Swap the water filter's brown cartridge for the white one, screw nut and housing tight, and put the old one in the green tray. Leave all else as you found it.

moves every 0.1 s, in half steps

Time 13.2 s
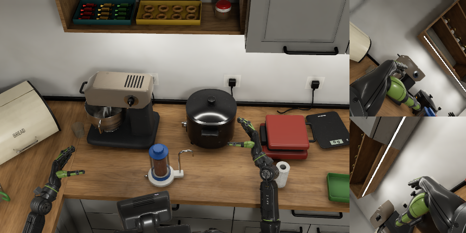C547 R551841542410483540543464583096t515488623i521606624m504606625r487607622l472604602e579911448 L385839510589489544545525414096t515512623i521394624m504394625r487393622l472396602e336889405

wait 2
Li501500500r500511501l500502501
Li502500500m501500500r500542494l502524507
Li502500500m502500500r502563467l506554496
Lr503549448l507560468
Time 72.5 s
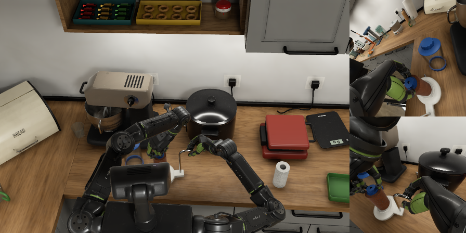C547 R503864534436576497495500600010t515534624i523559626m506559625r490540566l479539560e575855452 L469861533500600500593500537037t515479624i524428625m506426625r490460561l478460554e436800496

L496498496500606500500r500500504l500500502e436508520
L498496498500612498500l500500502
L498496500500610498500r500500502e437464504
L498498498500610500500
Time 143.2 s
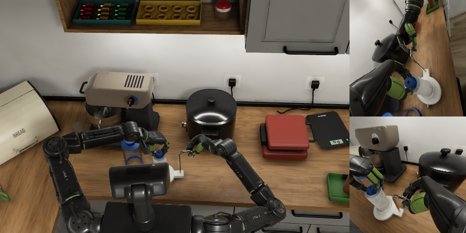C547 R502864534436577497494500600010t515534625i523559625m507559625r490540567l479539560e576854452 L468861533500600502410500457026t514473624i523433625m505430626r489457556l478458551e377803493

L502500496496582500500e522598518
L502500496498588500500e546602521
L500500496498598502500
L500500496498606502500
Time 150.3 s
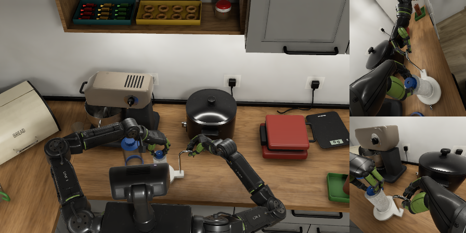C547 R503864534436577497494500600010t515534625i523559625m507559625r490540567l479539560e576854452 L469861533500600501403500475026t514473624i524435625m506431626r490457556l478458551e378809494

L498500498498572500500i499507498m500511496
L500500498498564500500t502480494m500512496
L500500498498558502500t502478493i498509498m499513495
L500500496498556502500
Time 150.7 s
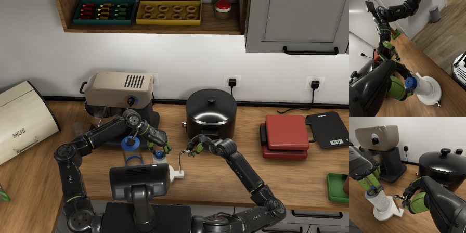C547 R502864534436577497494500600010t515534625i523559625m507559625r490540567l479539560e576854452 L469861533500600501403500522026t515474624i524434625m506431626r490457556l478458551e385819497

L500500496498558500500
L500500498500556500500
L500498496500538500500
L498498496500516502500t497478493
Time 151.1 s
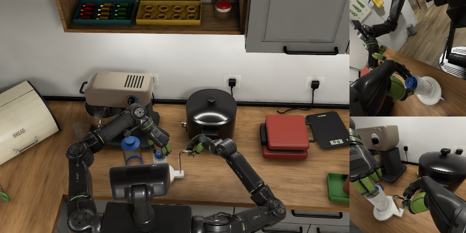C547 R503864535436577497494500600010t515534625i523559625m507559625r490540567l479539560e576854452 L469861533501600501417500556026t518474624i523434625m505432625r490457556l478458551e395820500

Rt499501499
hold
Lt496481494i499508497m501510496
Lt498492498i500503499m501504499
Lt500501500i500499500m500499500
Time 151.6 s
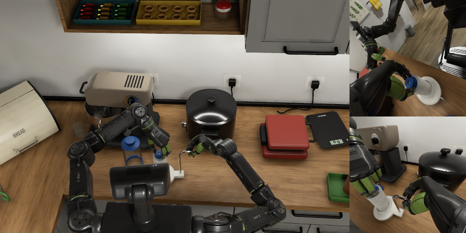C547 R503864534436577497494500600010t515534624i523559625m507559625r490540567l479539560e576854452 L469861533500600500418500557027t517474624i523433625m505432626r490457556l478458551e396820500

L498498496t500503500i500497500m500497500
Rt500501500 Lt500504500i500495500m499495500
Lt499514500i500486500m500487500r500500503l500501503
Lt499514500i500486501m501488500r500501504
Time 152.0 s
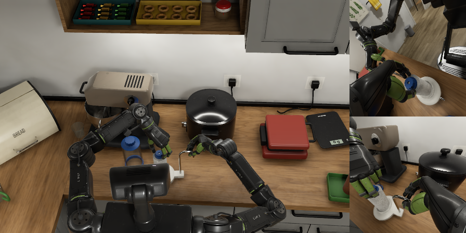C547 R503864534436577497494500600010t515534624i523559625m507559625r490540567l479539560e576854452 L469861533500600500418500557046t517484624i523423625m505422626r490458558l478459553e396820500

Lt498510500r500502507l501502506
Lt499503500l500501503
Lt499500500r499499503l500500503
Lr500500502l500500502
Lr500500502
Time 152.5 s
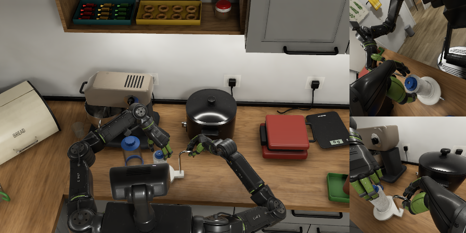C547 R503864534436577497494500600010t515534624i523559625m507559625r490540567l479539560e576854452 L469861533500600500418500557058t515490624i523417626m506417626r490459565l478460558e396820500

hold
L498496498r500501501l501500501
L498494498r500501501
L498478498
L496458498
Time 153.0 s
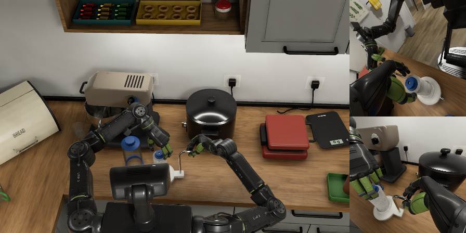C547 R503864534436577497494500600010t515534624i523559625m507559625r490540567l479539560e576854452 L469860533500600500418500557058t515490624i523417626m506417626r490460566l479460559e396819500

Rt500502500 L483448504500484500500l500501501
L464452515500462500500e455472490
L443468525500440500500e424478478
L428482533500426500500e411486469
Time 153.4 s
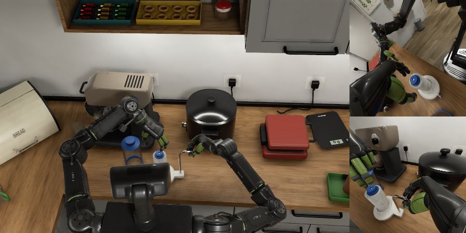C547 R503864534436577497494500600010t515534625i523559625m507559625r490540567l479539560e576854452 L462850537500600500406500534058t515490624i523417626m506417626r490460566l479461560e387814498

L422492537500418500500e413492465
L424488537500416500500e416488458
L426490535500418498500e428482459
L430490533502420500500e441482462
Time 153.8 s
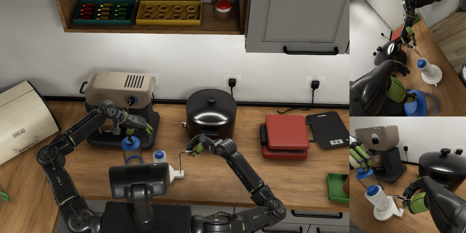C547 R502864534436577497494500600010t514535625i523559625m507559625r490540567l479539560e576854452 L446849545500600500403500474058t515490624i523417626m506417626r490460566l479461560e369811489

L437492530500428500500e455484467
Rt501501499 L447490525500440500500
L466494515500462500500
hold
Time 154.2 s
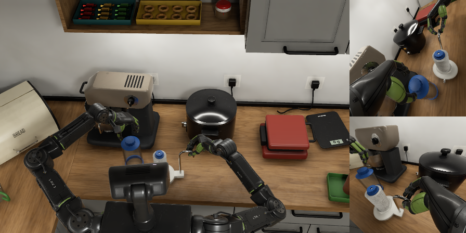C547 R502864534436577497494500600009t515535624i523559625m507559625r490540567l479539560e576854452 L435847551500600500423500436058t515490624i523417626m506417626r490460566l479461560e361808484

hold
Rt501500500 L502498498
Lt500498500i501502500m500502500
L500516502t500495500i500501500l500500499
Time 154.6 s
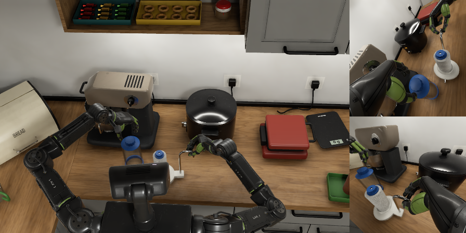C547 R502864534436577497494500600010t515534624i523559625m507559625r490540567l479539560e576854452 L435847551500600500424500435057t515489624i523417626m506417626r490460566l479461560e361808484

L501536508t500498500i500501500
L501544508
Rt500501500 L500540504
Rt500501501 L500534498
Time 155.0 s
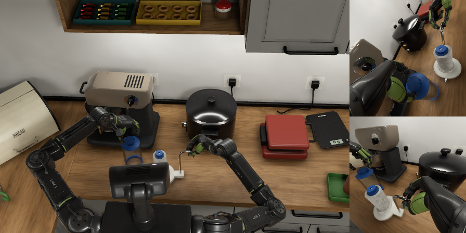C547 R502864535436577497494500600010t516534624i523559625m507559625r490540567l479539560e576854452 L435856553500600500424500435054t515487624i523418626m506419626r490460566l478461559e362812485

L500526496
L500514496
Rt499501500 L500504498
hold
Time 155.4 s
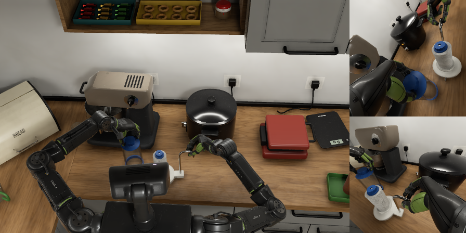C547 R502864534436577497494500600010t515534625i523559625m507559625r490540567l479539560e576854452 L435860553500600500424500435054t515487624i523418626m506419626r490460566l478461559e362813485

hold
Rt500501499
hold
hold
L502496498
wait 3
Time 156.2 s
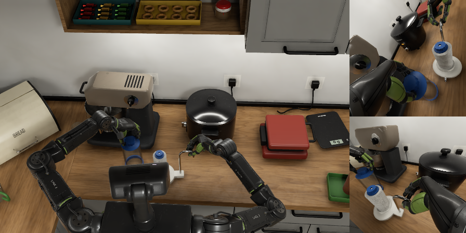C547 R502864534436577497494500600010t515535624i523559625m507559625r490540567l479539560e576854452 L435860553500600500424500435054t515488624i523418626m506419626r490460566l478461559e362813485

Lt500491500i500509500m501510500
Lt500488500i500511500m501512500
Lt499500500i500508500m500504500
Lt500492499i500502499m499502499r500500499
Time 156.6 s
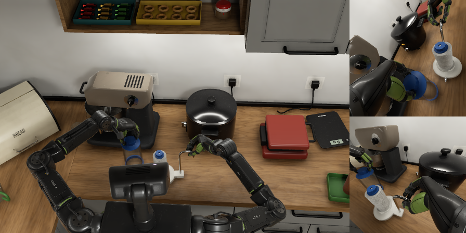C547 R502864534436577497494500600010t515535624i523559625m507559625r490540567l479539560e576854452 L435860553500600500424500435044t515485625i524426626m506426626r490460566l478461559e362813485

Rt499500499 Lt502477495i499507498m499507497r500500497l501499498
Lt504464489i499512496m500513494
Rt499500500 L500494498t503468490i498515496m500513495r500500497l501499497
L500482498t503466489i498521495m500517495r500500497
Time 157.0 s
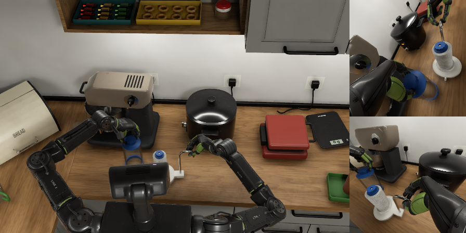C547 R502864535436577497494500600010t514534624i523559625m507559625r490540567l479539560e576854452 L435860553500600500424500435039t515479624i524424625m506427624r490460562l479460556e362813485

L500464498i498522495r500500497l500500498
Rt500501500 L500448498502496500500r500500497l500500498
L500436498500490500500i498520495r500500497l500500498e504470500
Rt501501500 L500422498500484500500t503467490m499515495l500499498e508456501
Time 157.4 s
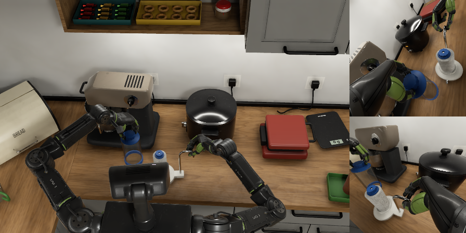C547 R502864534436577497494500600010t514534624i523559625m507559625r490540567l479539560e576854452 L435848553500600500427500432038t515480624i525425625m506428625r490460559l479460554e362809485

L500412498500478500500t503468490i497518496r500499498l500499498
L502404496500476500500t503469491m500514496l500499498
L502398496500476500500t503470491m500513496r500499499
L500398498500476500500t503471491i498517496r499499499l500499499
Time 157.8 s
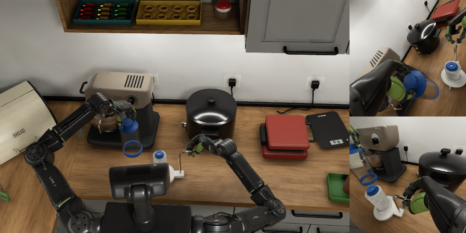C547 R502864534436577497494500600010t515534624i523559625m507559625r490540567l479539560e576854452 L435828553501600500440500420038t515480624i524425625m506428625r490459557l478459551e364799484

L505400494500476502500t502471492e524446500
L519404486500476502500e532440501
L539414476502474500500r500499499
L558432465502474500500
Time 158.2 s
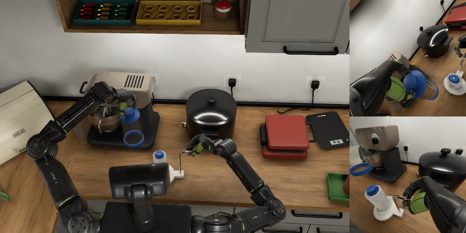C547 R502864534436577497494500600010t515534624i523559625m507559625r490540567l479539560e576854452 L441810549500600501456501410038t515480624i524425625m506428625r490458556l478458551e370787484

L571452457500476500500
L579476451500478500500
L581498452500478500500e555466509
L575514453500476500500e557470510
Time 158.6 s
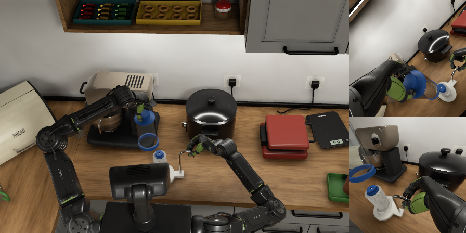C547 R503864534436577497494500600010t515534624i523559625m507559625r490540567l479539560e576854452 L458806540500600501472501404038t515480624i524425625m506428625r490458556l478458551e381779486

L566520458500478500500e555478509
L556522465500482500500
L539516474500486500500
L518508484
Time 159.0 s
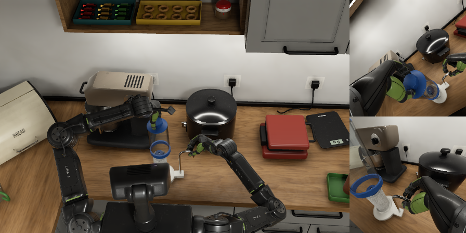C547 R503864534436577497494500600010t515534624i523559625m507559625r490540567l479539560e576854452 L469811533500600500484500401038t515480624i524425625m506428625r490458556l478458551e391775488

Rt499500500 L503500494
hold
hold
Rt500501500
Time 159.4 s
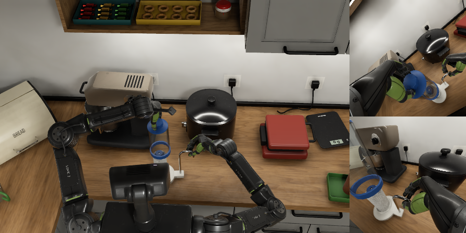C547 R503864534436577497494500600010t515534625i523559625m507559625r490540567l479539560e576854452 L469811533500600500484500401038t515480624i524425625m506428625r490458556l478458551e391775488

hold
hold
L496498498
hold
hold
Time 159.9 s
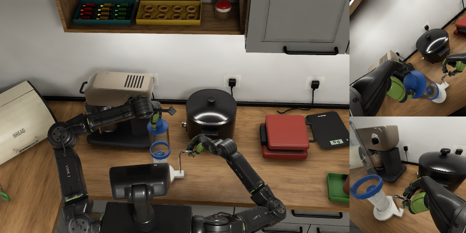C547 R503864534436577497494500600010t515534625i523559625m507559625r490540567l479539560e576854452 L469811533500600500484500401038t515480624i524425625m506428625r490458556l478458551e391775488

hold
Rt500501499 L492506497
L488516497502498500500
L488524497502494500500
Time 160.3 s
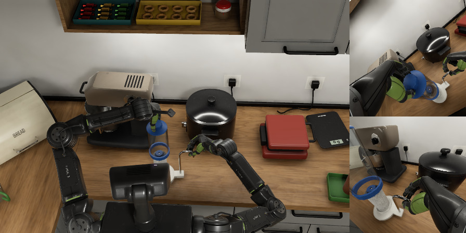C547 R503864534436577497494500600010t515534624i523559625m507559625r490540567l479539560e576854452 L468814533500600501485501401038t515480624i524425625m506428625r490458556l478458551e390776488

L492526497502490500500
L496536498502480500500
L498546496502470500500
L500552496500466500500e527504511
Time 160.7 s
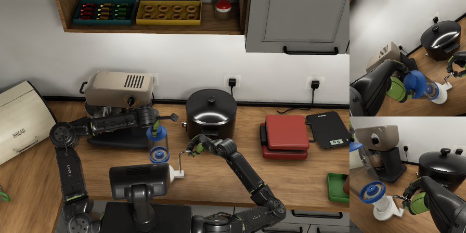C547 R503864534436577497494500600010t515534624i523559625m507559625r490540567l479539560e576854452 L467823533499600502502502400038t515480624i524425625m506428625r490458556l478458551e391778489

Rt500501500 L500554496500464500500
L498552496500464500500
L498554496500464500500
Rt501501500 L498554496500466500500
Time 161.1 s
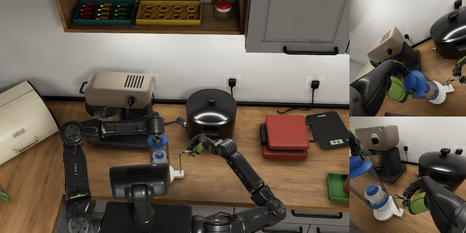C547 R503864534436577497494500600010t515534624i523559625m507559625r490540567l479539560e576854452 L468836533499600501529502404038t515480624i524425625m506428625r490458556l478458551e398780492

L498554496500466500500
L498550496500466500500
L500546496500468500500e539520512
Rt500501500 L498528496502480500500e525510507
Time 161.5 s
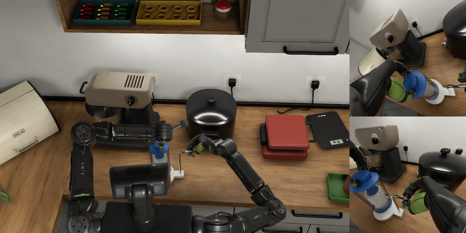C547 R503864534436577497494500600010t515534624i523559625m507559625r490540567l479539560e576854452 L468847533499600501550501414038t515480624i524425625m506428625r490458556l478458551e406785495

Le510506503
L496496498500500500500
hold
hold
L498498498
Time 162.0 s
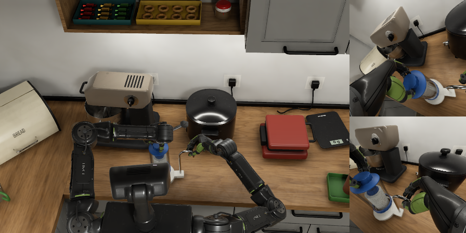C547 R503864534436577497494500600010t515534624i523559625m507559625r490540567l479539560e576854452 L468847533499600501551502414038t515480624i524425625m506428625r490458556l478458551e407786496

L498502498
Rt499500500 L498508498
L498510498
L498510498
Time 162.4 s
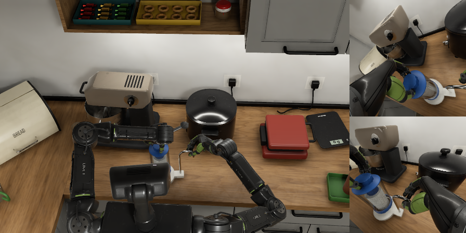C547 R503864534436577497494500600010t515534624i523559625m507559625r490540567l479539560e576854452 L468849533499600501551502414038t515480624i524425625m506428625r490458556l478458551e407787496

Rt500501500 L498510496
L498510496
L498508498
hold
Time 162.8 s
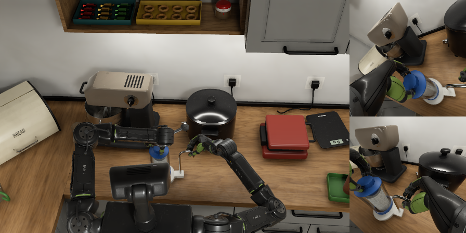C547 R503864534436577497494500600010t515534625i523559625m507559625r490540567l479539560e576854452 L468852532499600501551502414038t515480624i524425625m506428625r490458556l478458551e407788497

hold
L500500500498500498500t502470491i497518496m501512496r500499500
L502500502498506498500
Rt500499500 L504500502498542498500e466498497
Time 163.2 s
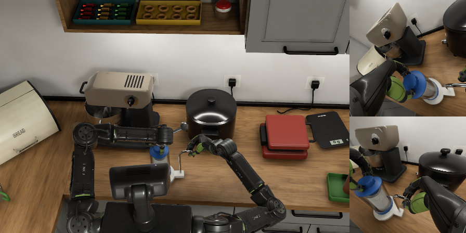C547 R503864534436577497494500600009t515535625i523559625m507559625r490540567l479539560e576854452 L468852533499600500547501412039t515480624i523425625m506428625r490457556l478458551e407788497

L502500500498580498500t503469490
L500502496498600498500e411510489
L502502496500604498500
Rt500501500 L503500494498604498500t504467490i498519496m500513497
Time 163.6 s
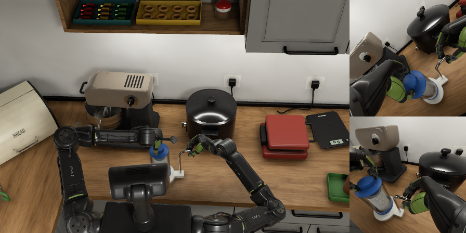C547 R502864534436577497494500600011t515534625i523559625m507559625r490540567l479539560e576854452 L468852533499600501478501403039t514480624i523425625m506428624r490457556l478458551e390790494

L505500494498602498500e429526483
L503500494498594498500e449516485
L503500494500584500500
L502500496498580500500t503469491i499517496m501512497
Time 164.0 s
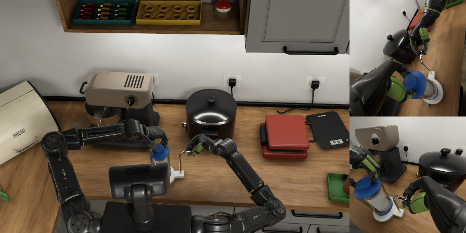C547 R502864534436577497495500600010t515534625i523559625m507559625r490540567l479539560e576854452 L468852533500600501422500438038t515481624i522426626m506429625r490457556l478458551e378794492

L500500498498580500500e493562511
L500498498500580500500t503471491i499516496m501510497e506588519
L498498496500584500500t503472492e524592522
L498498496500592502500i498515496
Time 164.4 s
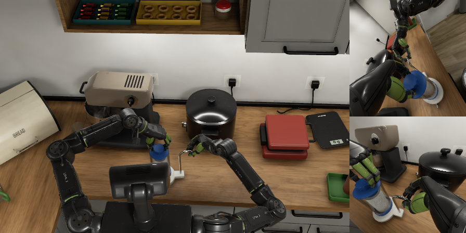C547 R503864535436577497495500600010t515534625i523559625m507559625r490540567l479539560e576854452 L469852533501600500400501493039t515481624i523425625m507429625r490457556l478458551e379810495

L498498496500600502500t502472492i498516496
L498498496500602500500t502471491i498517496
L496496496500574500500t502470491m500511497
hold
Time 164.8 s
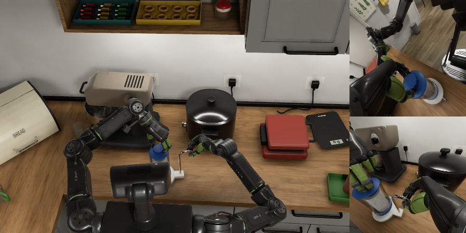C547 R503864535436577497494500600010t515534625i523559625m507559625r490540567l479539560e576854452 L469852533501600500414501551039t516481624i523425625m507428625r490457556l478458551e393816499

L494496497500506502500t502469490i498518496m500512497
L494496497
hold
Lt502472492i498516496m500511497
Lt500487498i499507499m500505499
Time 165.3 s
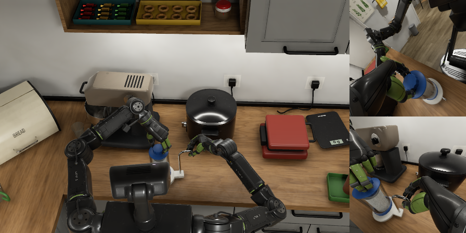C547 R503864535436577497494500600010t515534625i523559625m507559625r490540567l479539560e576854452 L469852533501600499414501551039t516481624i523425625m506428625r490457556l478458551e394816500

L496498498t500501500i500499500m500499500
Lt500503500i500498500m500497500
Lt500504500i500496500m500496500
Lt500507500i500493500m500493500r500502502l500501501
Lt500505500m500493500r500501504l501502505
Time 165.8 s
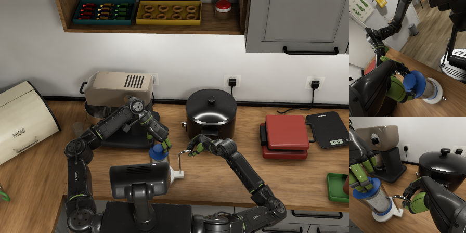C547 R503864534436577497494500600010t515534625i523559625m507559625r490540567l479539560e576854452 L469852533500600500414500551049t515486624i523420626m506423625r490458557l478458551e394816500

Lt500502500i500500499m500496500r500503505l500501503
Lt500499500i500503500r500501506l501502503
L500498498502470500500m500501500l500501504e472494495
L498500498502430500500r500499503
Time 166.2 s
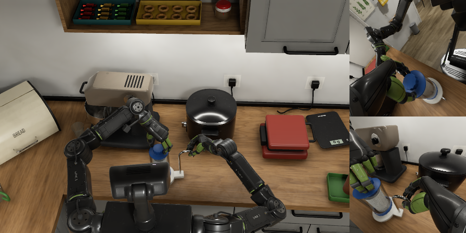C547 R503864535436577497494500600010t515534625i523559625m507559625r490540567l479539560e576854452 L469852533500600500410500544053t515487624i523420625m506419625r490460564l479461556e392815499

L494498497500408500500r500500502
L496496496500404498500r500500502l501500502e434474475
L498496496502408498500
L498498496500414498500
